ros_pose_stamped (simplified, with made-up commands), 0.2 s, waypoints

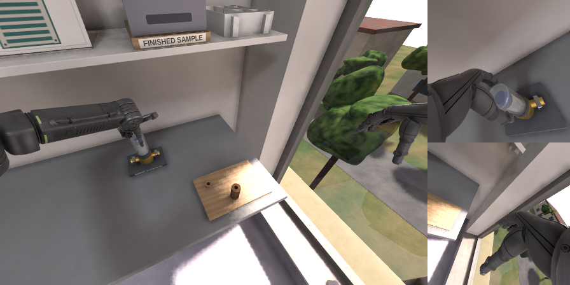R 372 -381 1164, 0 0 -100, 100 0 0, 81, tips 13 -10 103, 18 89 104, 3 90 105, -11 90 102, -24 88 86. L 642 272 960, -1 -1 -100, -79 -62 1, 60, tips 12 -2 105, 20 -75 105, 6 -75 106, -8 -33 55, -18 -33 50. Base. Camera 135 -5 1412, 72 -4 -69, -6 -100 0
right_pose: {position: {x: 0.3717, y: -0.3805, z: 1.1636}, orientation: {x: -0.707, y: -0.707, z: 0.001, w: 0.002}}
right_gripper: {position: 0.0806}
right_thumb: {thumb_x: 0.0125, thumb_y: -0.0104, thumb_z: 0.1033}
right_index: {index_x: 0.0178, index_y: 0.0890, index_z: 0.1043}
right_middle: {middle_x: 0.0033, middle_y: 0.0896, middle_z: 0.1053}
right_ring: {ring_x: -0.0105, ring_y: 0.0899, ring_z: 0.1022}
right_little: {little_x: -0.0237, little_y: 0.0878, little_z: 0.0858}
left_pose: {position: {x: 0.6420, y: 0.2724, z: 0.9604}, orientation: {x: 0.899, y: -0.437, z: -0.001, w: 0.007}}
left_gripper: {position: 0.0601}
left_thumb: {thumb_x: 0.0124, thumb_y: -0.0022, thumb_z: 0.1048}
left_index: {index_x: 0.0199, index_y: -0.0747, index_z: 0.1055}
left_middle: {middle_x: 0.0056, middle_y: -0.0752, middle_z: 0.1056}
left_ring: {ring_x: -0.0080, ring_y: -0.0334, ring_z: 0.0552}
left_little: {little_x: -0.0180, little_y: -0.0329, little_z: 0.0499}
base: {forward: 0.0000, left: 0.0000, turn_left: 0.000}

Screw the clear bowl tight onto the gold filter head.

right_pose: {position: {x: 0.3720, y: -0.3811, z: 1.1633}, orientation: {x: -0.707, y: -0.707, z: 0.000, w: 0.001}}
left_pose: {position: {x: 0.6419, y: 0.2720, z: 0.9611}, orientation: {x: 0.975, y: -0.220, z: -0.002, w: -0.002}}
left_gripper: {position: 0.0539}
left_thumb: {thumb_x: 0.0124, thumb_y: -0.0061, thumb_z: 0.1048}
left_index: {index_x: 0.0199, index_y: -0.0711, index_z: 0.1055}
left_middle: {middle_x: 0.0055, middle_y: -0.0705, middle_z: 0.1055}
left_ring: {ring_x: -0.0080, ring_y: -0.0338, ring_z: 0.0545}
left_little: {little_x: -0.0179, little_y: -0.0331, little_z: 0.0502}
base: {forward: -0.0004, left: -0.0006, turn_left: -0.001}
